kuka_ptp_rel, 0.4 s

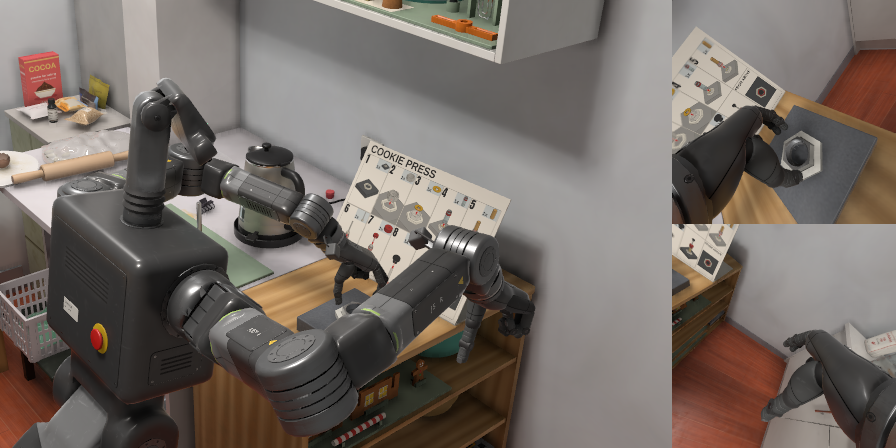R joints 52 118 -27 115 110 -61 11, 370 -468 330, 0 0 -100, 100 0 0, 96, tips 15 -12 123, 23 106 124, 6 106 125, -10 40 66, -21 39 60. L joints 91 27 -92 99 51 -62 56, 552 13 91, 0 0 -100, -90 43 0, 69, tips 15 -4 125, 24 -88 126, 7 -88 126, -10 -41 61, -21 -40 55. Torso joints 185. Base. Camera -555 -1137 1114, 59 66 -47, 76 -65 4

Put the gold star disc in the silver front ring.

L: PTP_REL {A1 0.11, A2 -0.02, A3 0.19, A4 0.09, A5 0.16, A6 -0.24, A7 -0.06}
L: GRIP(68.3)
L: SET_thumb({thumb_x -0.6, thumb_y -0.9, thumb_z 0.0})
L: SET_ring({ring_x 0.1, ring_y 0.4, ring_z 3.1})
L: SET_little({little_x -0.3, little_y 1.2, little_z 4.1})
